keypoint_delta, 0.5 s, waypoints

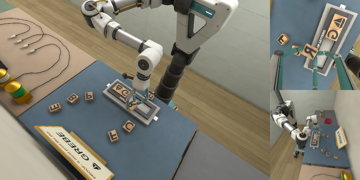R 78 689 402, -6 99 -9, 72 11 69, 39, tips 0 -53 200, 10 7 200, -9 7 200. Base. Camera 779, 9 81 57, 99 -11 0

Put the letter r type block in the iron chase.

R496513584515501504483499493t500510500i497494498m503493498 B500500500
